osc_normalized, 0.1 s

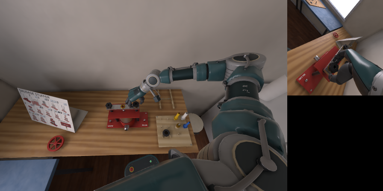R 433 -87 279, 4 0 -100, 7 100 1, 46, tips 15 16 124, 24 77 125, 6 78 125, -10 41 66, -22 39 59. Base. Camera 120 -28 839, 53 -18 -83, -33 -94 0

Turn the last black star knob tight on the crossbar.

[0.003, 0.000, 0.001, 0.000, 0.005, 0.225, 0.05, 0.000, 0.000, 0.000, 0.000, 0.000, 0.000, 0.000, 0.000, 0.000, 0.000, 0.000, 0.000, 0.000, 0.000, 0.000, 0.000, 0.000, 0.000]
